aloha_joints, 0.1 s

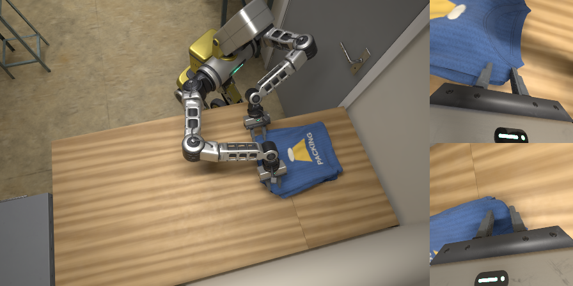R joints 109 49 -106 95 -107 75 83, 570 -285 62, 48 -17 -86, -53 -84 -13, 34. L joints 120 -5 -105 107 -109 62 88, 386 -155 63, 56 -32 -76, -55 -83 -6, 39. Torso joints 231. Base. Camera 537 -679 1223, -23 30 -93, 75 66 3
[2.094, -0.089, -1.827, 1.859, -1.894, 1.076, 1.528, 0.35, 1.901, 0.861, -1.843, 1.665, -1.860, 1.310, 1.451, 0.31, 0.231, 0.000, 0.000, 0.000]

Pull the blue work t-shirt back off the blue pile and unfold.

[2.089, -0.091, -1.833, 1.860, -1.902, 1.074, 1.534, 0.35, 1.895, 0.861, -1.846, 1.669, -1.866, 1.305, 1.457, 0.31, 0.231, 0.000, 0.000, 0.000]
